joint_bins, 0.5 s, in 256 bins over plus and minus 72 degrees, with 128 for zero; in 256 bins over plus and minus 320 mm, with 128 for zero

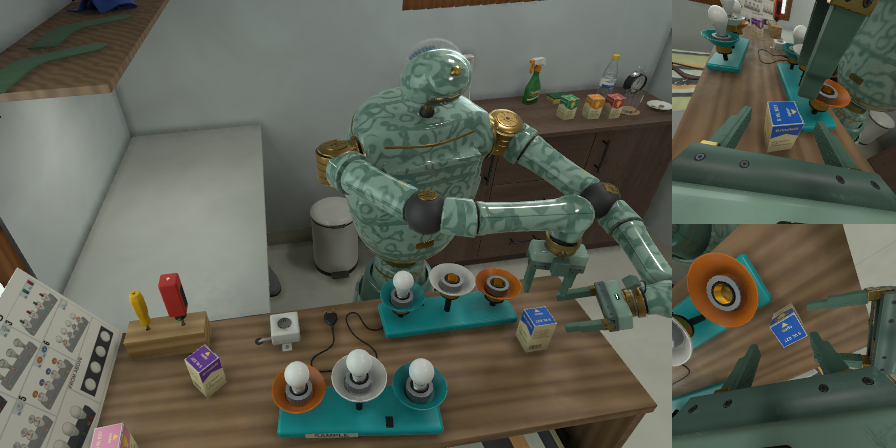R joints 103 -14 -89 57 -126 114 61, 499 123 177, 1 -3 -100, 46 89 -2, 69. L joints 79 31 -77 47 -80 121 -147, 539 164 125, -43 -83 -37, -88 47 -2, 87. Torso joints 277. Base. Camera 1064 -539 949, -76 22 -61, 31 95 -3

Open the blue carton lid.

123 126 127 124 127 123 129 161 128 128 128 128 128 128 128 201 128 128 128 128
